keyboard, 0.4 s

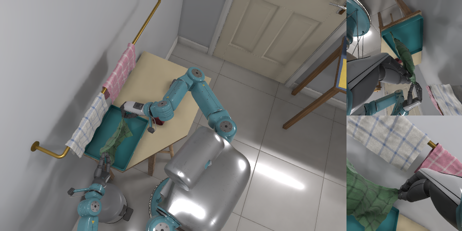R -114 1117 478, -41 91 -1, -83 -37 42, 0, tips 14 40 125, 22 50 125, 5 52 125. L -192 1124 291, 5 -28 96, -28 -93 -25, 0, tips 14 -41 126, 22 -49 125, 4 -47 126. Base. Camera 2213, 9 91 40, 100 -10 0

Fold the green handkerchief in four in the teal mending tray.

L> a1 i1 e5 j29
